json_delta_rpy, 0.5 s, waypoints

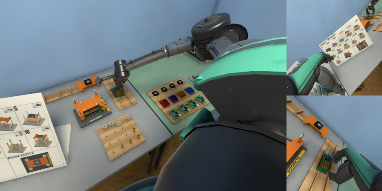R 529 -368 59, -6 -12 -99, 93 -36 -1, 36, tips 15 21 124, 24 72 125, 6 72 125, -10 40 66, -21 39 60. L 383 372 313, 0 0 -100, -88 48 0, 96, tips 15 12 123, 21 -106 124, 4 -106 125, -13 -107 122, -28 -104 102. Base. Head -46 46. Camera 74 -57 593, 45 -50 -74, -72 -70 3

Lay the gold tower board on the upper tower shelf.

{"right": {"position": {"x": 7.6, "y": 12.8, "z": -1.9}, "rotation": {"roll": 12.6, "pitch": -5.6, "yaw": 8.4}, "grip": 0.38, "thumb": {"thumb_x": 0.0, "thumb_y": -0.9, "thumb_z": 0.0}, "index": {"index_x": 0.0, "index_y": 0.4, "index_z": 0.0}, "middle": {"middle_x": 0.0, "middle_y": 0.8, "middle_z": 0.1}, "ring": {"ring_x": -0.3, "ring_y": 0.7, "ring_z": -0.4}, "little": {"little_x": 0.3, "little_y": -0.2, "little_z": 0.3}}, "left": {"position": {"x": -0.1, "y": -0.2, "z": 0.1}}}
